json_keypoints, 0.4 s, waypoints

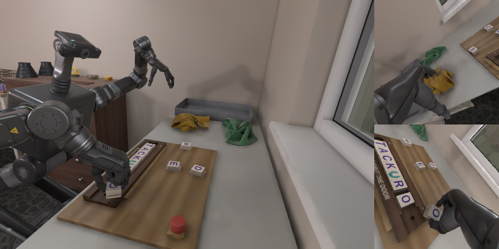R 510 -309 76, 0 0 -100, 88 48 0, 18, tips 16 23 124, 15 69 125, 6 45 63, -10 42 56, -22 42 51. L 426 316 242, 0 0 -100, -100 0 0, 96, tips 15 12 123, 21 -106 124, 4 -106 125, -13 -107 122, -28 -104 102. Base. Camera 757 -692 412, -16 93 -34, 98 19 6
{"right": {"points": [509.8, -309.0, 196.0, 492.9, -317.8, 76.0, 526.5, -299.3, 76.0], "thumb": [16.0, 23.4, 124.2], "index": [15.3, 68.8, 125.3], "middle": [6.5, 44.7, 63.0], "ring": [-9.9, 42.0, 56.3], "little": [-21.8, 41.6, 51.0]}, "left": {"points": [426.9, 316.3, 362.3, 368.5, 316.3, 242.5, 484.5, 316.5, 242.1], "thumb": [15.1, 12.0, 123.1], "index": [21.1, -105.7, 124.2], "middle": [4.0, -106.2, 125.3], "ring": [-12.5, -106.9, 121.5], "little": [-28.1, -104.4, 102.2]}, "base": [0.0, 0.0, 0.000]}

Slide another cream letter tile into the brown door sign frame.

{"right": {"points": [485.1, -294.9, 193.0, 479.3, -305.2, 73.0, 490.1, -284.7, 73.0], "thumb": [17.0, 41.9, 119.7], "index": [18.2, 49.3, 119.8], "middle": [6.5, 44.8, 63.1], "ring": [-10.6, 43.6, 56.0], "little": [-21.4, 41.6, 50.9]}, "left": {"points": [427.0, 316.3, 362.6, 368.7, 316.2, 242.8, 484.7, 316.4, 242.4]}, "base": [-0.2, 0.0, 0.000]}
